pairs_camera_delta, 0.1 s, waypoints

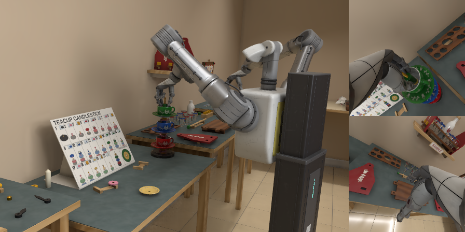R 353 -140 2126, -5 98 18, -76 -15 63, 104, tips 9 -10 133, 25 112 135, 7 113 135, -11 113 131. L -50 -65 1880, -4 98 19, 86 13 -50, 29, tips 15 -28 134, 25 -73 136, 7 -73 136, -11 -43 71. Base. Camera 570, 5 -98 -19

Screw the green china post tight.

R: position x=-1 y=+0 z=+0 rotation rx=+0.1 ry=+0.0 rz=+0.1 | L: position x=-1 y=-1 z=+0 rotation rx=+1.6 ry=-47.4 rz=-8.2 thumb thumb_x=+0 thumb_y=+0 thumb_z=+0 index index_x=+0 index_y=+0 index_z=+0 middle middle_x=-1 middle_y=+0 middle_z=+0 ring ring_x=+0 ring_y=+0 ring_z=-1 | base forward=+0 left=+0 turn_left=+0.0
